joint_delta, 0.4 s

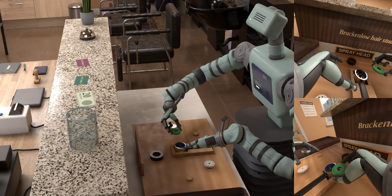R joints 45 45 -41 100 101 -46 42, 502 -37 864, -32 75 -58, 92 40 0, 23, tips 13 13 104, 13 61 105, 5 37 54. L joints 22 52 -32 134 31 -60 123, 459 113 882, 26 -78 -57, -95 -32 0, 50, tips 12 4 105, 13 -82 106, 5 -37 60. Torso joints 201. Camera 950 1541 1853, -18 -88 -45, -98 21 -3

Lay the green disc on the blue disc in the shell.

R537456496415539478453485t500507499i501493499m500500500 L334720587504524816375502t500501500i500499500m500500501
